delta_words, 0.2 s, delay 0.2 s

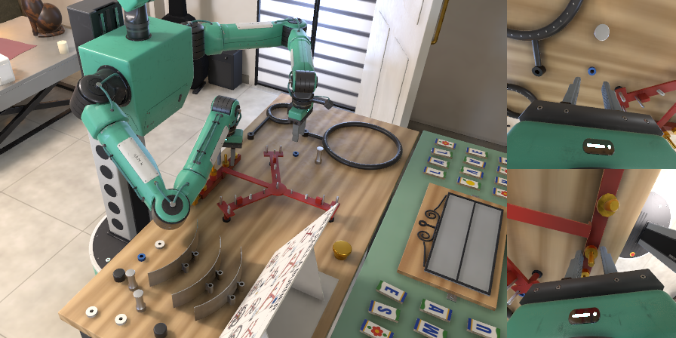R -66 961 1256, 0 100 -1, -100 0 6, 34. L 186 916 1362, 0 100 0, -47 0 -88, 42. Base. Camera 1006, 2 62 78, 100 -3 0

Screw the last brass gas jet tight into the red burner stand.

R right 1 ccw 34 open 5 L right 0 tipaway 0
